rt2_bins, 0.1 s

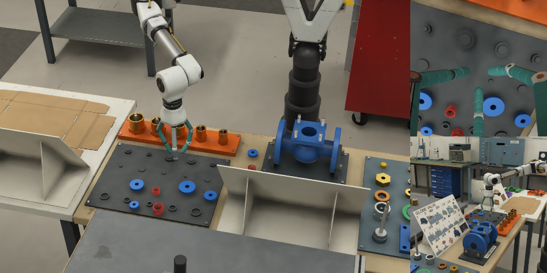R 537 -365 73, -1 0 -100, 27 96 0, 32, tips 0 -22 199, 20 11 199, -20 11 199. Base. Camera 2001 115 1445, -74 -19 -65, -24 97 -2

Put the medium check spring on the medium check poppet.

0 146 123 125 128 128 128 208 128 128 128 128 128 128 128 128 128 128 128 128
